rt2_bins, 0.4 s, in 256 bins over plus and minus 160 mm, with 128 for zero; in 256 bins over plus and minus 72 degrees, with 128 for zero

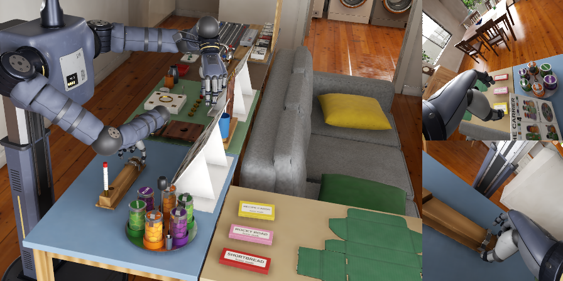R 247 148 61, 0 0 -100, -99 -13 0, 48, tips 15 3 124, 15 89 125, 7 43 74, -10 40 66, -21 39 60. L 562 75 414, 0 0 -100, -58 82 0, 66, tips 15 -6 124, 24 -87 125, 6 -88 125, -10 -40 66, -21 -39 60. Base. Camera 1057 -1274 1034, -29 83 -48, 93 36 7

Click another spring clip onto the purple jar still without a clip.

0 128 129 110 128 128 128 193 128 132 128 128 123 128 128 128 128 128 128 128 128 128 128 128 128 128 128 128 128 78 128 128 128 128 128 128 128 128 128 128 128 128 128 128 128 128 128 128
